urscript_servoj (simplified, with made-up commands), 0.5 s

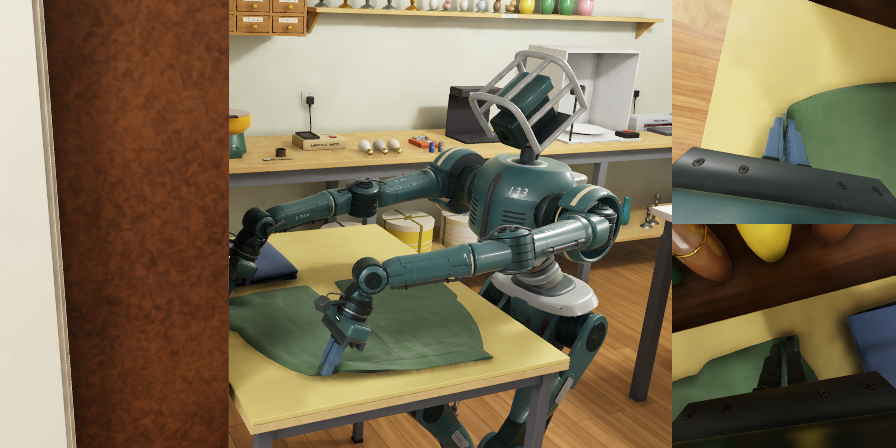R joints 87 6 -101 9 -87 59 -161, 753 -260 818, 45 -9 -89, -22 -98 -1, 8. L joints 92 9 -107 35 -80 59 -165, 715 128 817, 38 -10 -92, -21 -98 2, 5. Torso joints 266. Base. Camera 1481 1174 1554, -56 -76 -32, -81 58 5
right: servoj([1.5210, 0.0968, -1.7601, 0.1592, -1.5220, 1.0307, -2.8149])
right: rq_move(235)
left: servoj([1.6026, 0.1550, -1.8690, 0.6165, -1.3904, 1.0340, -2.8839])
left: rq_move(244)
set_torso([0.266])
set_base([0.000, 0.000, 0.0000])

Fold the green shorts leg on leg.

right: servoj([1.5451, 0.1763, -1.6718, 0.3244, -1.6464, 1.0892, -2.7307])
right: rq_move(243)
left: servoj([1.6167, 0.1643, -1.8701, 0.6397, -1.3893, 1.0520, -2.8719])
left: rq_move(255)
